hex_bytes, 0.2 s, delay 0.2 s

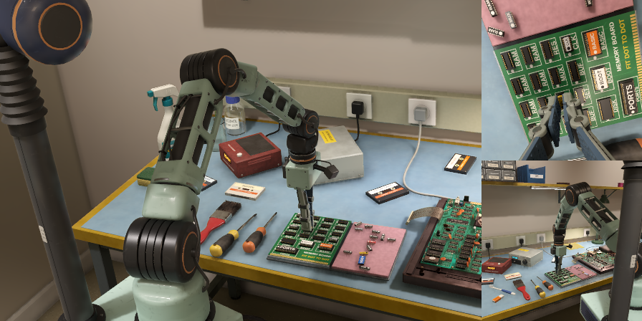R 72 952 1450, 0 100 -1, -41 -1 -91, 7. Base. Camera 1815, -5 46 89, 99 10 0

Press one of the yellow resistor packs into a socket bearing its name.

801800888800800800FF5800800800
